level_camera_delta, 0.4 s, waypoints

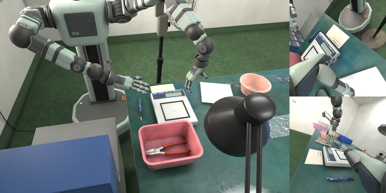R -46 604 670, 46 83 31, 84 -30 -45, 25, tips 47 87 62, 23 120 81, 3 129 86, -15 121 82. L 254 600 701, 51 85 11, 82 -52 25, 81, tips 13 9 104, 18 -89 104, 4 -88 106, -11 -89 102. Camera 829, 0 70 71, 100 0 0

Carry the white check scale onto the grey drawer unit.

R498466502584527483501t500500500i500500500m500499501r500500500 L449489453493419514500t500502500i500499500m500499500r500500500
